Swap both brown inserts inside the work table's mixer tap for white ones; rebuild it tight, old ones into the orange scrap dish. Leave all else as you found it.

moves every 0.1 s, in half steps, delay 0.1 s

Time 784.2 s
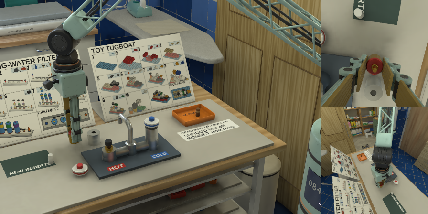C526 R424705604501600500452501588033e515547588

R501530498
R501522498
hold
hold
R500502500500500500516
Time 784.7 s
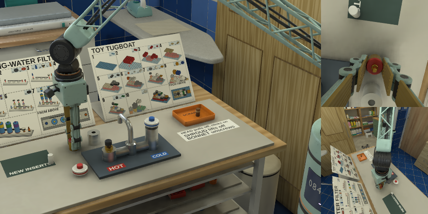C526 R424709604500600500452500588033e513549588

hold
hold
hold
hold
hold
R500486500
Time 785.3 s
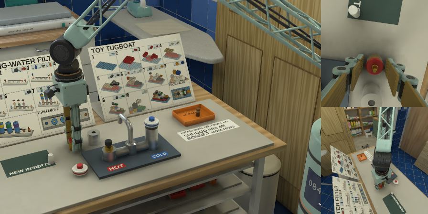C526 R424709604500600500452500588050e513549588

R500468500
R500440500
R503424499500500500490
R514420491
R534428479
